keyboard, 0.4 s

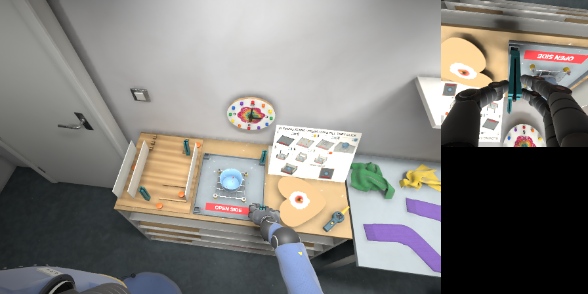R 186 1145 372, 5 83 56, -100 -1 10, 17, tips 0 -20 176, 15 20 178, -15 19 178. Base. Camera 1312, 0 85 53, 100 0 0

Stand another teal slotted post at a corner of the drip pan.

> d2 f5 w1 x15 thumb 0 -1 1 index 0 -1 -1
